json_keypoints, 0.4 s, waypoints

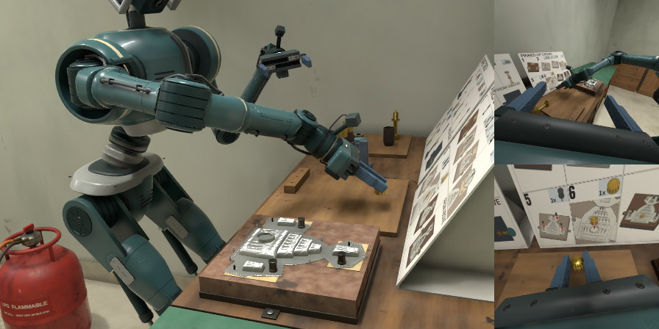R 628 -65 67, 78 15 -61, 19 -98 1, 24. L 338 230 277, 49 -87 -7, -87 -48 -12, 110. Base. Camera 757 -1074 448, -38 87 -31, 93 37 -7
{"right": {"points": [534.4, -82.7, 139.9, 623.8, -43.4, 66.7, 632.1, -86.5, 67.0]}, "left": {"points": [279.1, 333.9, 285.7, 281.7, 198.4, 269.6, 394.6, 261.1, 285.1]}, "base": [0.0, 0.0, 0.000]}

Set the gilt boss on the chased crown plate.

{"right": {"points": [481.6, -157.5, 168.7, 572.0, -129.6, 94.1, 575.9, -149.6, 94.2]}, "left": {"points": [279.0, 333.6, 286.4, 281.5, 198.1, 270.2, 394.4, 260.7, 285.8]}, "base": [0.5, -0.3, 0.000]}
